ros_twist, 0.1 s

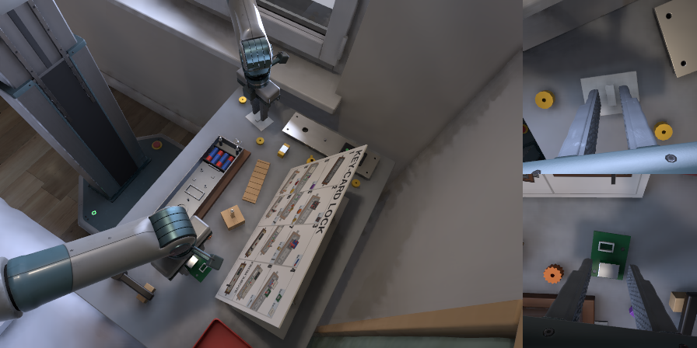R 507 -188 42, 0 0 -100, -10 -99 0, 46. L 402 302 32, 3 12 -99, 97 -25 0, 26. Base. Camera 704 -259 852, -20 41 -89, 85 52 5

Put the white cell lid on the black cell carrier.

right_twist: {linear: {x: 0.000, y: 0.000, z: 0.000}, angular: {x: 0.00, y: 0.00, z: 0.00}}
right_gripper: {position: 0.046}
left_twist: {linear: {x: 0.004, y: 0.000, z: -0.023}, angular: {x: 0.00, y: 0.00, z: 0.00}}
left_gripper: {position: 0.025}
cmd_vel: {linear: {x: 0.000, y: 0.000}, angular: {z: 0.00}}
